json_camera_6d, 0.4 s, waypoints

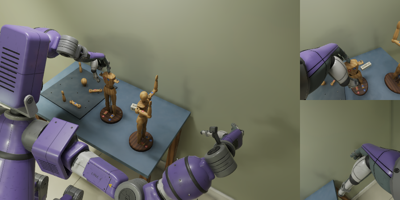R 244 105 948, -25 -17 95, 96 -15 23, 96, tips 15 -12 123, 21 106 124, 4 106 125, -13 107 122. L -208 -113 1195, 22 78 58, -49 61 -63, 40, tips 15 -9 124, 16 -84 126, 6 -44 74, -10 -40 66. Base. Camera 1094, 6 -70 -71
{"right": {"position": [0.244, 0.105, 0.948], "rotation": [-0.103, -0.974, -0.204, 0.962, -0.150, 0.230], "gripper": 0.096, "thumb": [0.015, -0.012, 0.123], "index": [0.021, 0.106, 0.124], "middle": [0.004, 0.106, 0.125], "ring": [-0.013, 0.107, 0.122]}, "left": {"position": [-0.208, -0.113, 1.195], "rotation": [0.845, 0.148, -0.515, -0.488, 0.606, -0.628], "gripper": 0.040, "thumb": [0.015, -0.009, 0.124], "index": [0.016, -0.084, 0.126], "middle": [0.006, -0.044, 0.074], "ring": [-0.010, -0.040, 0.066]}, "base": [0.000, 0.000, 0.000]}

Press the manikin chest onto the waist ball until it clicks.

{"right": {"position": [0.244, 0.105, 0.948], "rotation": [-0.103, -0.974, -0.203, 0.962, -0.150, 0.230], "gripper": 0.096, "thumb": [0.015, -0.012, 0.123], "index": [0.021, 0.106, 0.124], "middle": [0.004, 0.106, 0.125], "ring": [-0.013, 0.107, 0.122]}, "left": {"position": [-0.209, -0.104, 1.204], "rotation": [0.846, 0.150, -0.511, -0.489, 0.601, -0.632], "gripper": 0.040, "thumb": [0.015, -0.009, 0.124], "index": [0.014, -0.084, 0.125], "middle": [0.006, -0.044, 0.074], "ring": [-0.010, -0.040, 0.065]}, "base": [0.000, 0.000, 0.000]}
